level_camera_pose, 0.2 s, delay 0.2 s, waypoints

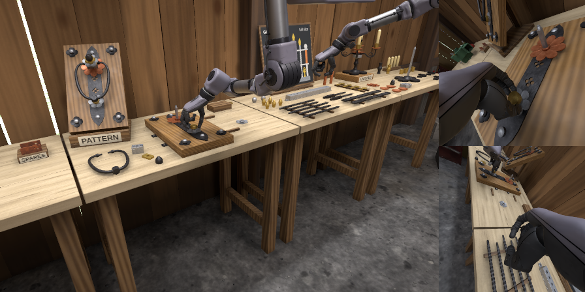R 478 290 1349, 0 100 0, -99 0 12, 7, tips 15 31 109, 22 61 110, 5 44 74, -11 40 66, -27 37 60. L -120 433 1124, -2 100 0, 100 2 -2, 30, tips 15 -25 125, 22 -69 125, 5 -70 126, -11 -40 66, -27 -37 59. Base. Camera 1323, -1 43 90, 100 3 0
R619573587500600500401500512007t500500500i500500500m500500500r500500500l500500500 L470608531498600500600502498030t500500500i500500500m500500500r500500500l500500500 B500500500

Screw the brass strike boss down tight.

R619573587500600500401500512006t500501500m500500499r500500499l500500498 L470608531497600500600503495022t500499499i500503500m500508500r500500499l500500499
